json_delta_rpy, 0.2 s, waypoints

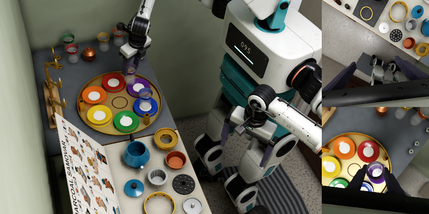R 373 -385 117, 6 -19 -98, -96 -28 -1, 54. L 300 240 258, 0 0 -100, 43 -90 0, 128. Base. Camera 957 722 1352, -36 -53 -76, -86 51 5

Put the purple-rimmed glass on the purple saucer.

{"right": {"position": {"x": -20.5, "y": 20.4, "z": -3.7}, "rotation": {"roll": 0.2, "pitch": 0.3, "yaw": 0.0}, "grip": 0.40}, "left": {"position": {"x": 0.3, "y": 0.0, "z": 0.3}, "rotation": {"roll": 0.0, "pitch": -0.1, "yaw": 0.0}}}
